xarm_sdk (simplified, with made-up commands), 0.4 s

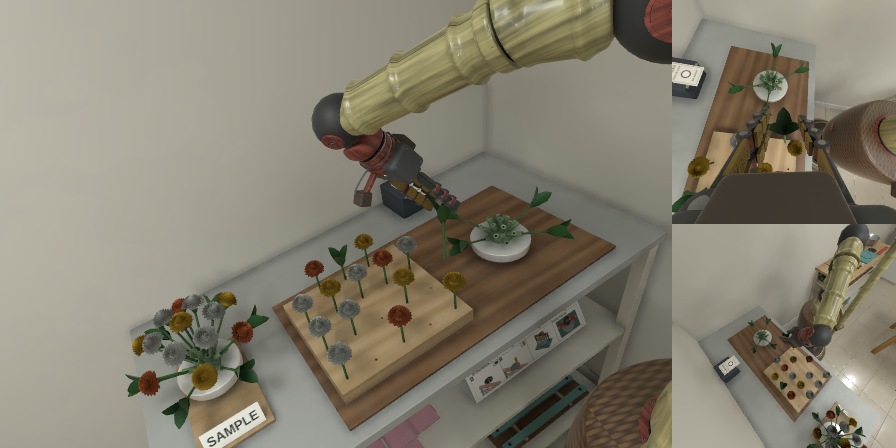R 478 209 282, 12 -59 -80, -89 -42 18, 44. Base. Camera -161 455 761, 81 -5 -59, -21 -96 -20
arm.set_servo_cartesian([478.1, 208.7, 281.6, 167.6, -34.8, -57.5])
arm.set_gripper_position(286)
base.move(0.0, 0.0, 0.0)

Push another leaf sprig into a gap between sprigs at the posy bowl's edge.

arm.set_servo_cartesian([557.0, 143.9, 268.5, 163.0, -19.9, -45.9])
arm.set_gripper_position(191)
base.move(0.1, -0.1, 0.0)
